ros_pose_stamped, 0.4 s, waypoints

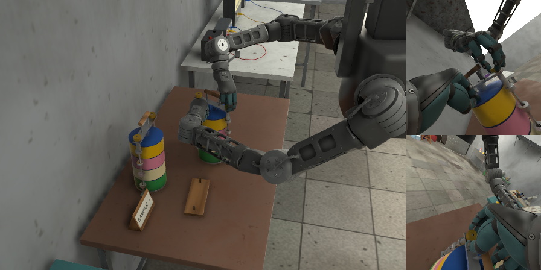R 449 -196 275, 1 0 -100, -34 94 0, 26, tips 15 26 124, 24 67 125, 6 68 125, -10 40 63. L 539 -188 235, -7 -68 -73, 8 72 -68, 0, tips 14 -46 120, 24 -49 125, 6 -54 127, -10 -41 63. Base. Camera 430 1193 1125, 7 -81 -58, -100 -8 -1
right_pose: {position: {x: 0.4490, y: -0.1956, z: 0.2745}, orientation: {x: -0.175, y: 0.985, z: -0.001, w: 0.004}}
right_gripper: {position: 0.0263}
right_thumb: {thumb_x: 0.0152, thumb_y: 0.0263, thumb_z: 0.1241}
right_index: {index_x: 0.0241, index_y: 0.0673, index_z: 0.1251}
right_middle: {middle_x: 0.0063, middle_y: 0.0678, middle_z: 0.1254}
right_ring: {ring_x: -0.0099, ring_y: 0.0402, ring_z: 0.0633}
left_pose: {position: {x: 0.5392, y: -0.1883, z: 0.2354}, orientation: {x: -0.047, y: -0.929, z: 0.368, w: 0.017}}
left_gripper: {position: 0.0000}
left_thumb: {thumb_x: 0.0137, thumb_y: -0.0465, thumb_z: 0.1198}
left_index: {index_x: 0.0241, index_y: -0.0488, index_z: 0.1252}
left_middle: {middle_x: 0.0064, middle_y: -0.0535, middle_z: 0.1271}
left_ring: {ring_x: -0.0102, ring_y: -0.0409, ring_z: 0.0626}
base: {forward: 0.0000, left: 0.0000, turn_left: 0.000}

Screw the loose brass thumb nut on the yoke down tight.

right_pose: {position: {x: 0.4479, y: -0.1960, z: 0.2735}, orientation: {x: -0.168, y: 0.986, z: -0.001, w: 0.002}}
right_gripper: {position: 0.0073}
right_thumb: {thumb_x: 0.0153, thumb_y: 0.0316, thumb_z: 0.1241}
right_index: {index_x: 0.0234, index_y: 0.0637, index_z: 0.1245}
right_middle: {middle_x: 0.0063, middle_y: 0.0635, middle_z: 0.1245}
right_ring: {ring_x: -0.0099, ring_y: 0.0405, ring_z: 0.0662}
left_pose: {position: {x: 0.5362, y: -0.1862, z: 0.2203}, orientation: {x: -0.045, y: -0.933, z: 0.358, w: 0.020}}
left_thumb: {thumb_x: 0.0152, thumb_y: -0.0417, thumb_z: 0.1220}
left_index: {index_x: 0.0230, index_y: -0.0448, index_z: 0.1236}
left_middle: {middle_x: 0.0055, middle_y: -0.0450, middle_z: 0.1237}
left_ring: {ring_x: -0.0102, ring_y: -0.0408, ring_z: 0.0620}
base: {forward: 0.0000, left: -0.0001, turn_left: 0.000}
